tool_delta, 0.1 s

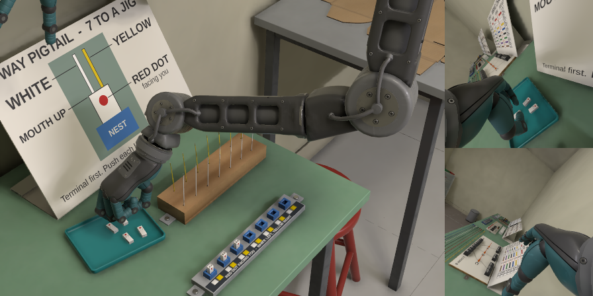R -310 536 898, -27 91 -31, -61 -41 -68, 96, tips 15 -12 123, 21 106 124, 4 106 125, -13 107 122. L -182 906 882, 3 100 -8, 85 2 53, 8, tips 18 -31 107, 18 -63 108, 6 -43 74, -10 -40 66. Base. Camera 941, -1 64 77, 100 1 0

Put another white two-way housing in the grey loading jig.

R501500500500500500500t500500500 L502499503497495500500t500500500i500500500m500500500r500499500
